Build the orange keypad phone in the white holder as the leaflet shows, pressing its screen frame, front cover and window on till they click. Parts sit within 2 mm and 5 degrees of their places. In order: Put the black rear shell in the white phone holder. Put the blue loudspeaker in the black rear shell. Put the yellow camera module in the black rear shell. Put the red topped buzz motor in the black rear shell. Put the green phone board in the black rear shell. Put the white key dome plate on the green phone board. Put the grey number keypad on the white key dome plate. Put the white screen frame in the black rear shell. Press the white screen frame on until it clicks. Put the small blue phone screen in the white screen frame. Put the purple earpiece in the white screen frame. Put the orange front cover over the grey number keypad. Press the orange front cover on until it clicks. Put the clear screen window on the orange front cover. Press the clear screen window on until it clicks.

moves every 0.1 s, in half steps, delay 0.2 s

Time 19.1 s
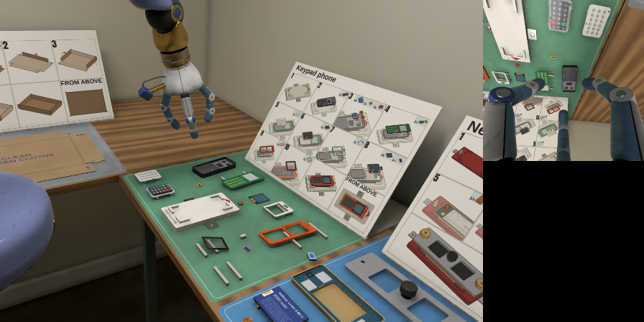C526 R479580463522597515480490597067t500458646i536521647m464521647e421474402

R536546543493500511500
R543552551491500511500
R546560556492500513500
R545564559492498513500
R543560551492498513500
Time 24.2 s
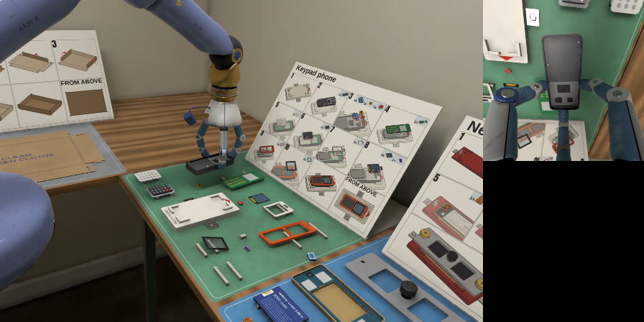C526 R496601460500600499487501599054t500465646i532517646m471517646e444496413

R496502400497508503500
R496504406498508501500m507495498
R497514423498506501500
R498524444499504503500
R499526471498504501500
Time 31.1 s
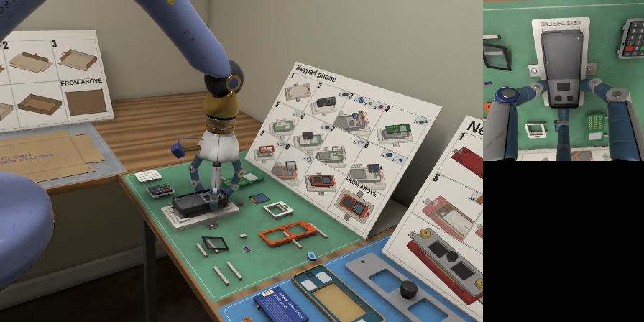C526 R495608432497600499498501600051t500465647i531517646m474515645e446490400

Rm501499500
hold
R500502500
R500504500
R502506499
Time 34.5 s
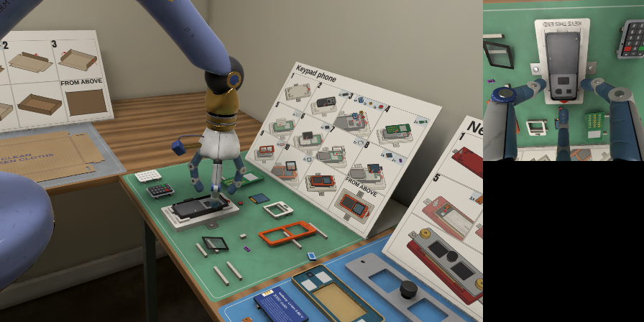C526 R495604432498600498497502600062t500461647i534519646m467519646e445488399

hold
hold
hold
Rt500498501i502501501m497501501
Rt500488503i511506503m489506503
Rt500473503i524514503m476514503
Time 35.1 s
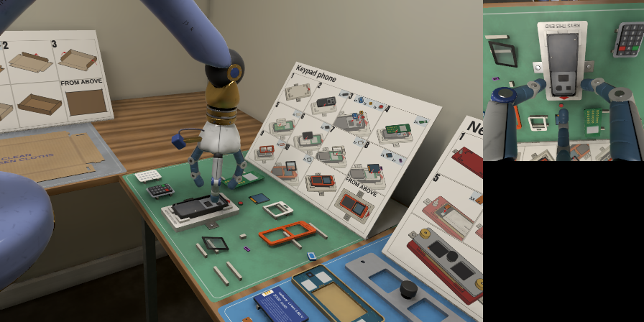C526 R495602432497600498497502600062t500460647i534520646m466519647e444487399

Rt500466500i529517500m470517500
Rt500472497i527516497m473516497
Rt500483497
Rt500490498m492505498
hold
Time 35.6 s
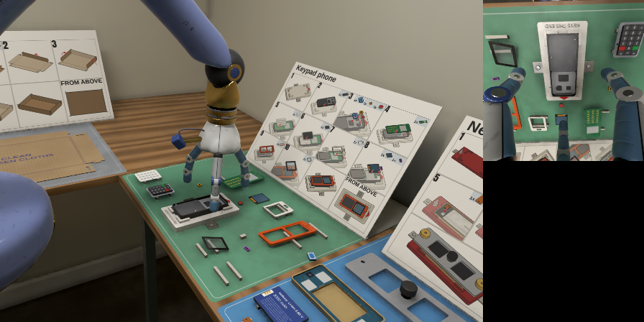C526 R495602432497600498497502600141t500422648i568539647m432539648e444487399

Rt500498499
R499496498500502500500t500510500i496497500m504498500
R499488498500506500500t500513500i491495500m509495500
R501484497500510500500t500512500i490494500m510494500
R507484496500512500500t500508499i490494499m509495499
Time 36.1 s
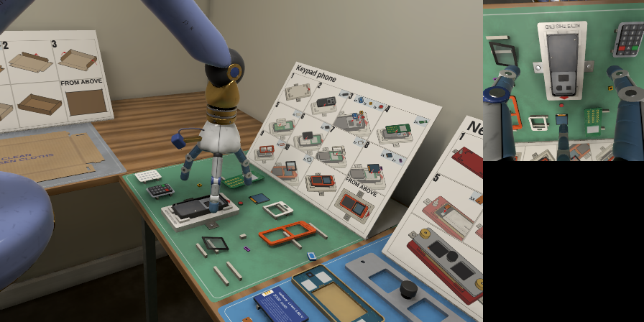C526 R495601432497600498499502600136t500426647i566538647m434539647e444487399

R514488491500514500500t500506500i490494500m509495500
R520490485500516500500t500505500i490494500m509495500
R523494482500516500500t500505500i489494500m510494500
R527496480499518498500t500506500i489494500m509494500
R529498480499520498500t500507500i489494500m509494500
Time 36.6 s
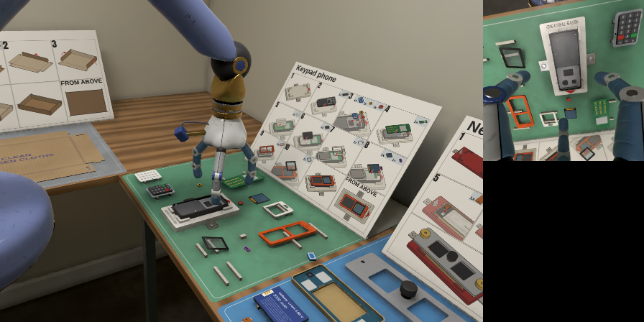C526 R499598429497600498512502599105t500436647i550529647m448530647e444487397

R531498479500520500500t500508500i489494498m510494500
R533498478500520500500t500508500i490494494m510494498
R532500476499522498500t500509500i490494490m510494494
R532500476499524498500t500509500i489493488m511494489
R532500476499526498500t500509498i490494492m511494488
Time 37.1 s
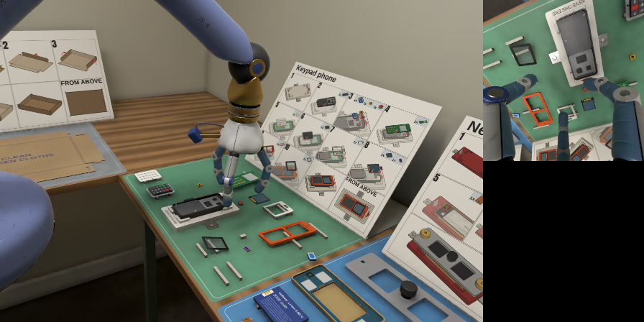C526 R508598423498600498531502595073t500448647i534520641m463521645e447489396

R532500476499524498500t500511493i490494496m510495492
R532500476499524498500t500512489i492496499m509495496
R532498476502526499500t500512488m508496498
R532500476502528499500t500511492
R532500476499528498500t500508496
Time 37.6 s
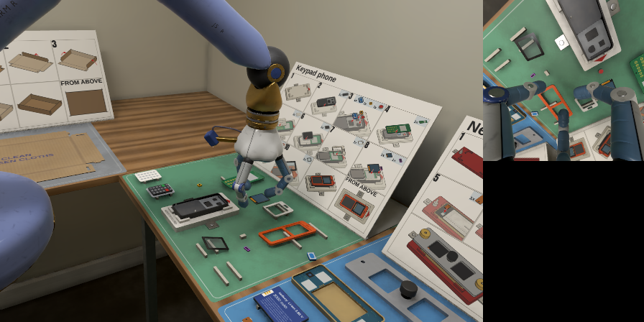C526 R517598416498600499553502585039t500466637i520512633m478513633e451493395

R533500478499526498500t500506499m501499500
R532500476499526498500t500505500
R531500475499526498500t500500501i499499499
R530498477499526498500t500503500i500499500
R532498476500526500500
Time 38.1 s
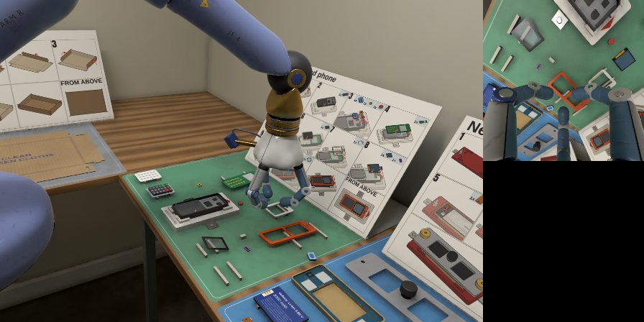C526 R525598410499600499573502569030t500476633i519511633m481511633e456497394

R533500478502526499500
R532502476501526497500
R532502476499526498500
R532504476499524498500
R531508479499522498500
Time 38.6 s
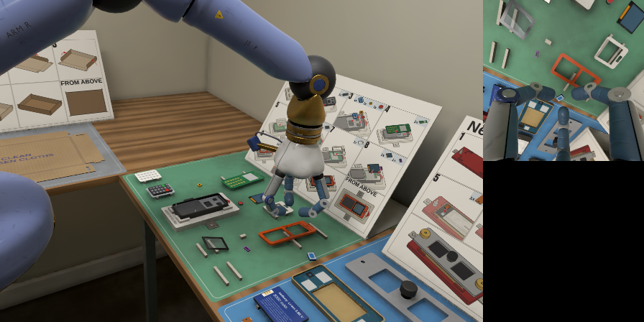C526 R534598404499600499587501549028t500478633i519511633m481511633e461503392

R529510480499522498500
R525514481502522499500
R522520484502522499500
R517522488499520498500
R512524492499518498500
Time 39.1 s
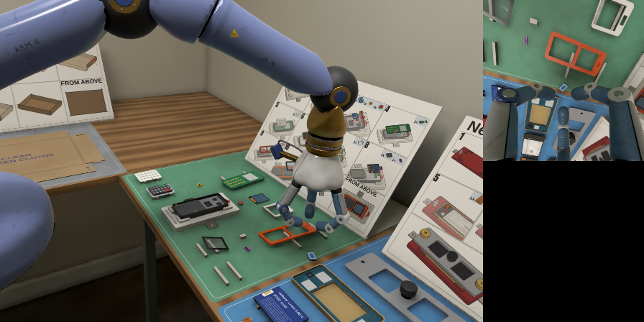C526 R541602398499600500596501530028t500478633i519511633m481511633e466511390

R509522495499516498500
R507520496500514500500
R503518497502512499500
R503516497502512499500
R503510497499510498500
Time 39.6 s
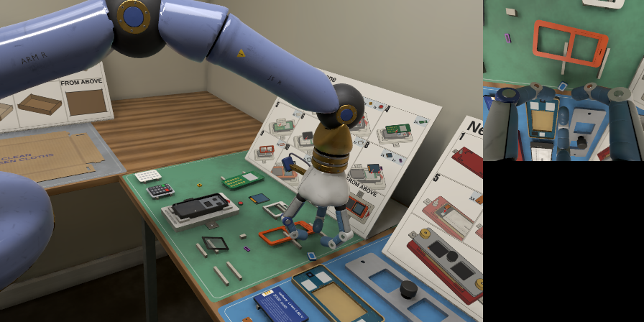C526 R544608397499600500599501515028t500478633i519511633m481511633e468516389

hold
R500502500500500500500
hold
hold
R500510500500498500500
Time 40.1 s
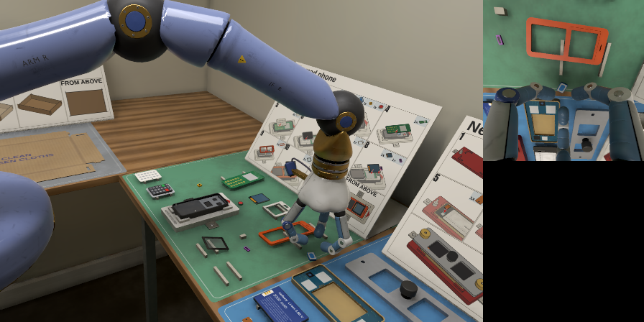C526 R544609396500600500599500511028t500478633i519511633m481511633e468517389

R500522500
R502528499500498500500
R500526500500496500500
R500522500
R500518500
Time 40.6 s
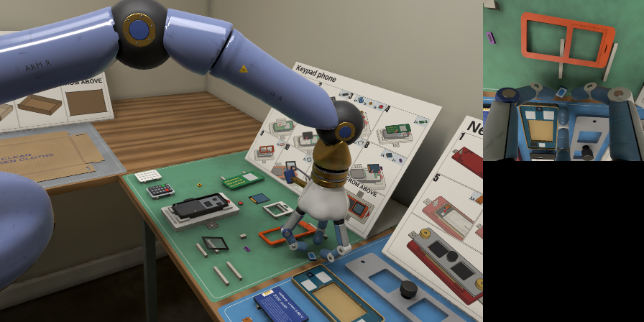C526 R544615396500600500599500513028t500478633i519511633m481511633e469521389

R500510500
R500504500
hold
Rt500502500i497499500m502499500
Rt500505500i495498500m504498500
Ri495498500m504497500
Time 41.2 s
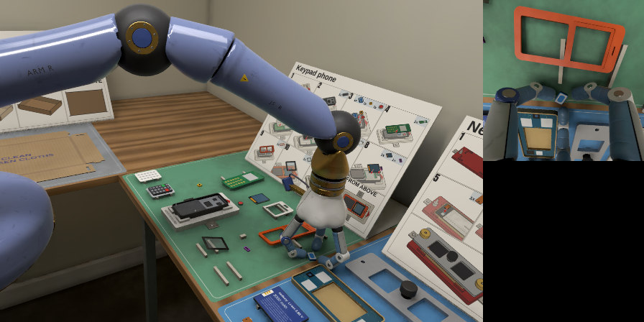C526 R544617397500600500599500514028t500478633i519511633m481511633e470522389

Rt500504500i495497500m504497500
Rt500504500i495497500m504497500
Rt500504500i495497500m505498500
Rt500504500i495497500m505498500
Rt500500499i498499498m502499498
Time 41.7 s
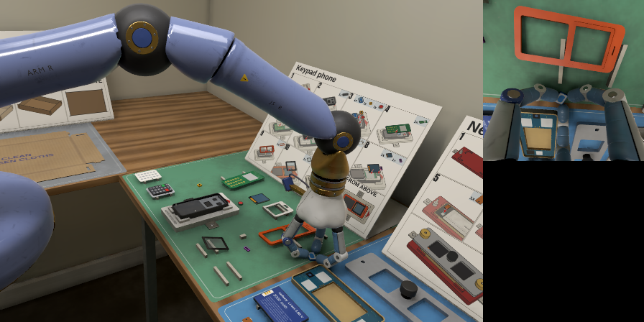C526 R544617397500600500599500514015t500484633i512507633m486508633e470522389

Rt500502497i495497495m505497496
Rm505497495
hold
Ri495498497m505498497
hold
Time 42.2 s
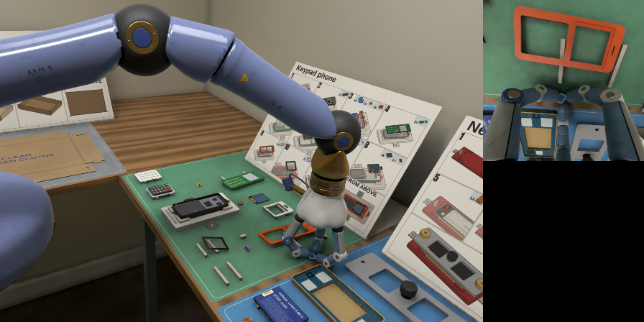C526 R544617397500600500599500514014t500484632i512506633m486507633e470522390

R500496500
R500492500
R500486500
R500482500
R500480500
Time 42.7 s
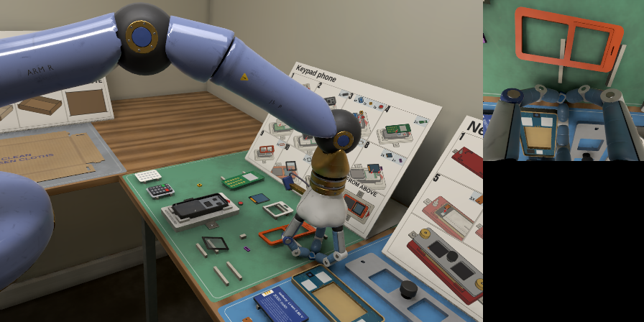C526 R544616397500600500599500514014t500484632i512507633m486507633e470521389

R500478500
R500478500
R499480498
R500488500
R500496500
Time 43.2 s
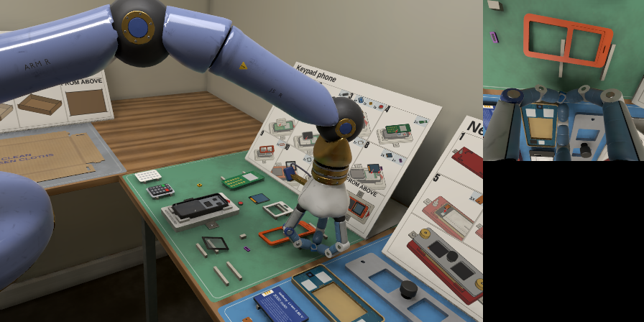C526 R544611397500600500599500514014t500484632i512507633m486507633e469518389

hold
hold
R484484510500496500500
R465468522500492500500
R445464536500488500500e459434529
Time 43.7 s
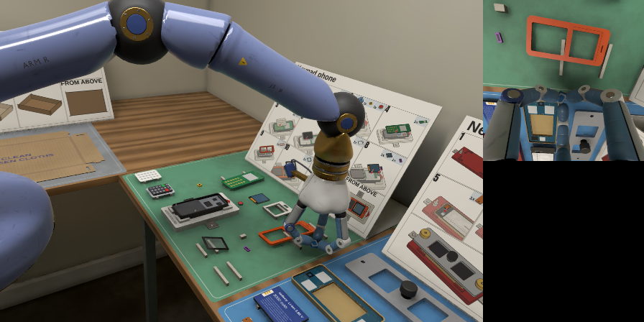C526 R543609397500600500599500515014t500484632i512507633m486507633e468516390

R431474545500484500500
R421486552500482500500t500502499m505497496
R418492551501482502500
R417496554501480502500
R416498556499478503500
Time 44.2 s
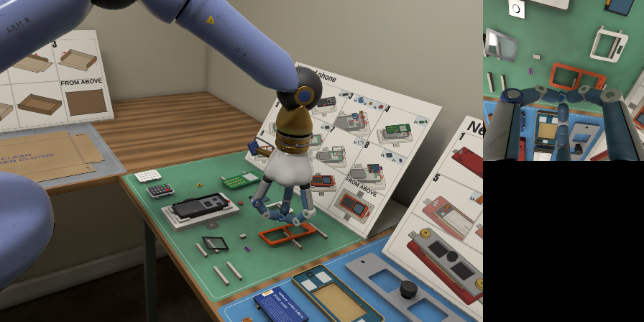C526 R525603409501600500596499529014t500484632i512507633m486507633e455498397

R415500554499480503500
R415502554501480502500
R417504554501482502500
R422508550501484502500
R441520537501486502500
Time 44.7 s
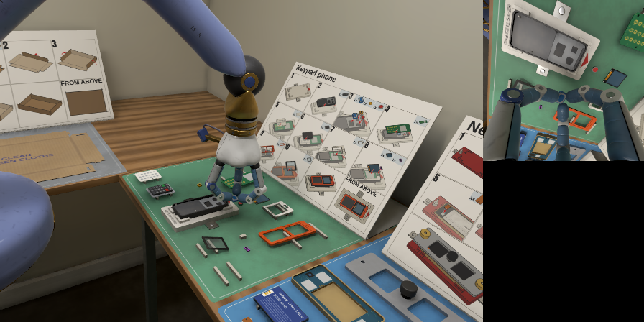C526 R502603424500600500589499547014t500484632i512507633m486507632e443488403

R462532525500488500500
R481536513
R493528504
R498514501501498502500
R500506500
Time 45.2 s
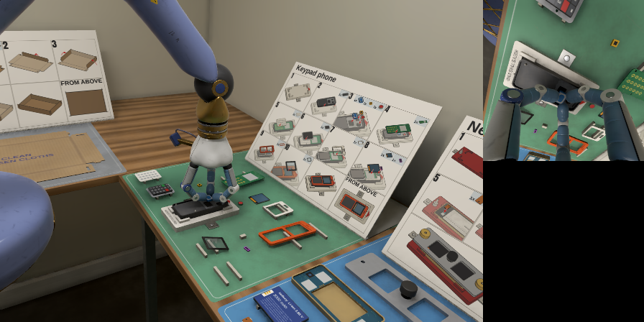C526 R492610430500600500584499554014t500484632i512507633m486507632e441489406

R500500500500500500500
hold
hold
R502502499
R502506499
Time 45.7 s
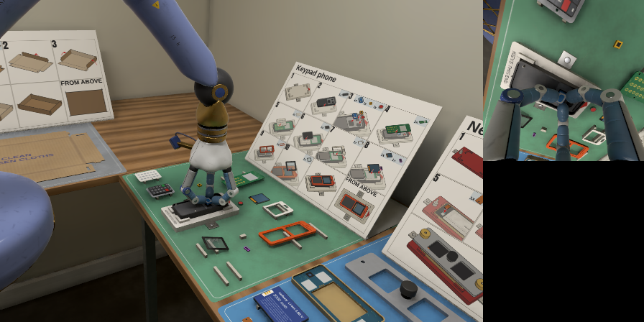C526 R492611430500600500584500554014t500484632i512507633m486507632e441489406

R502506499
R502504499
hold
R500504500499500498500
hold
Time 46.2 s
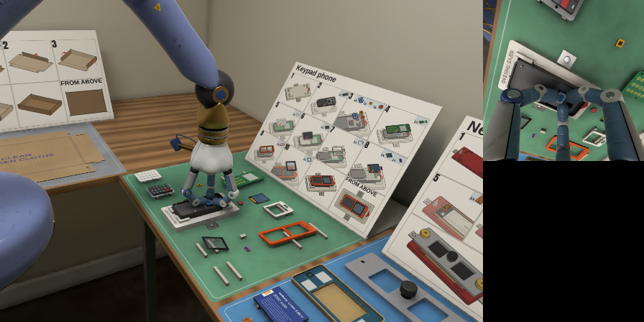C526 R493612430500600501584500554014t500484632i511506633m486507632e442490406

hold
R500502500
R500500500i496497497
hold
hold
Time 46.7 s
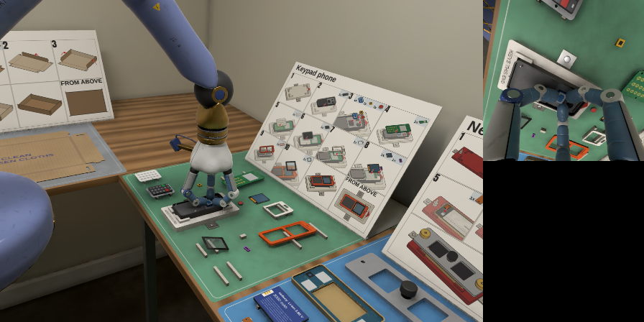C526 R493612430501600500584499554014t500484633i511506632m486507632e442490407

Rt500502500i498499499m502499499
Rt500501500i499500500m500500501
Rt500499500i501501500m499501500
Rt500498500i502501500m498501500
Rt500497500i503501500m497501500
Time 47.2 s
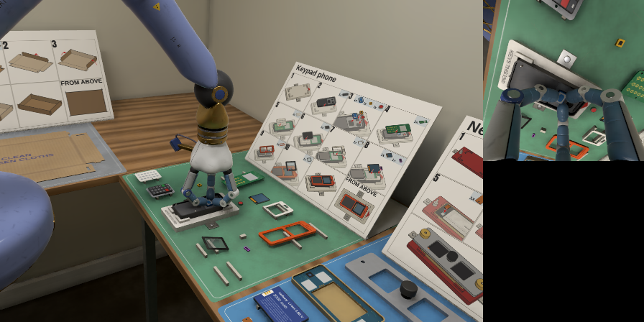C526 R493612430501600500584499554014t500484633i511507633m486507633e442490407

Rt500497500
Rt500497500i503501500m498501500
Rm498501500
Ri502501501
Ri502501501
R500498500m498501501
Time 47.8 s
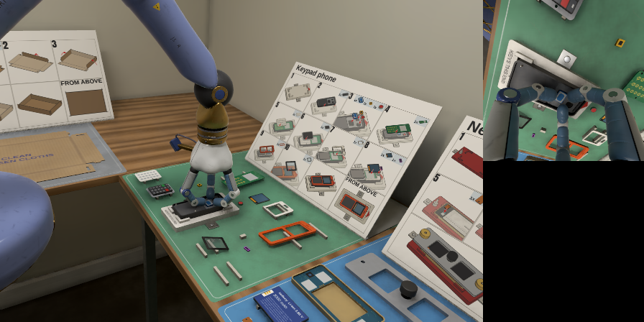C526 R493612430501600500584499554020t500480632i514508632m484508632e442490407

R500494500
R500490500t500501500i501501501m500500501
R500484500i501501500m501500500
R498480501
R498478501t500501500
R500476500
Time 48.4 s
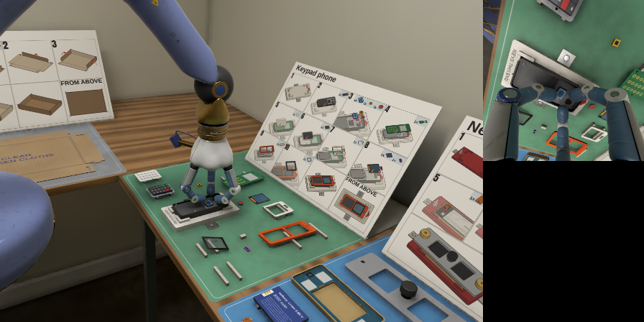C526 R493609430501600500584499554022t500480632i516509633m483509633e440488406

R502476499
R500484500m501501500
R500492500
hold
hold
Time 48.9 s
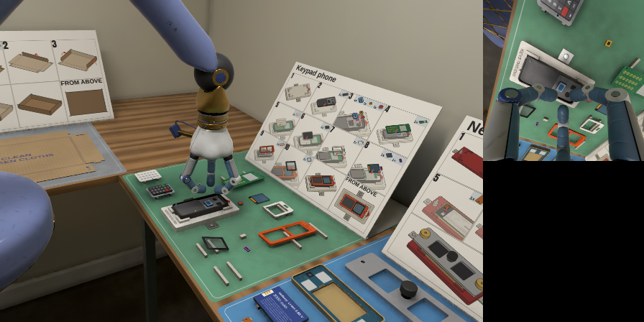C526 R493604431501600500584499554021t500481632i516509632m484510632e438486405

hold
R500506500t500505500i496498500m504497500
R499510498
R499512498i496498500m504497500
R499512498t500504500i496497500m504497500
R497512499t500504500i496497500m504498500
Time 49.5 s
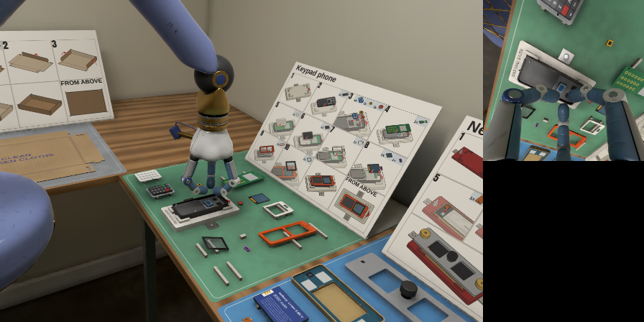C526 R493606430501600500584499554013t500486632i513507633m487507632e439486405

R497512499t500504500i496497500m504498500
R499512498501500502500t500504500i495498500m504498500
R499512498t500504500i495498500m504498500
R499512498t500504500i495498500m504497500
R499512498t500501500i499499499m501499499
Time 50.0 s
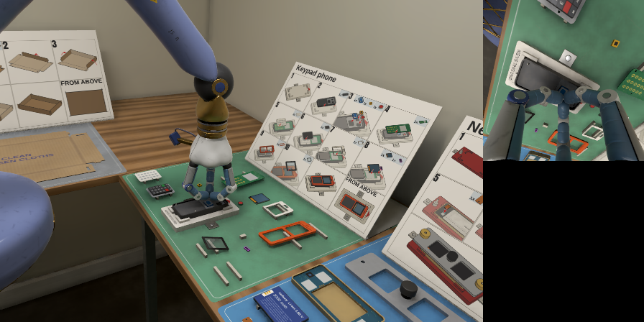C526 R492609430500600500584500554001t500491633i507504633m493504633e441488405

R500512500t500503498i496497497m504498497
R500512500
hold
hold
R497504499498500501500
